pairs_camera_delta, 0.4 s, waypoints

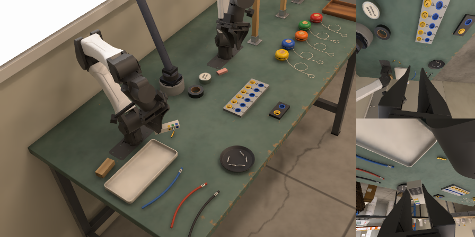R -69 31 1366, 61 58 55, -12 -61 78, 26. L 206 -259 1481, -15 92 35, 76 34 -56, 22. Camera 1081, -9 -72 -69

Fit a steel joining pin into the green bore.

R: position x=-28 y=+28 z=-6 rotation rx=+4.2 ry=+9.6 rz=+11.8 grip=-10 | L: position x=+8 y=-7 z=+5 rotation rx=+2.8 ry=-6.1 rz=-2.4
